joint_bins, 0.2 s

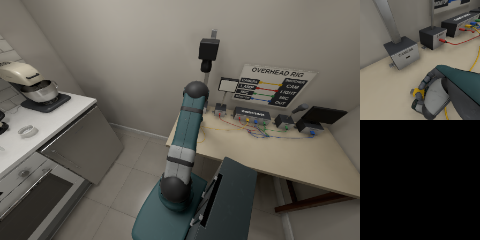R joints 75 48 108 -16 76, 253 -576 872, 67 -23 -71, -61 -72 -34, 2, tips 17 34 107, 18 59 107, 6 43 74. Torso joints 677. Base. Head -59 47. Camera -19 104 1629, 36 -59 -73, -86 -52 0

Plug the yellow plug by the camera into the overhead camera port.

128 128 128 128 128 5 128 128 128 128 128 128 128 128 128 128 128 128 128 128 128
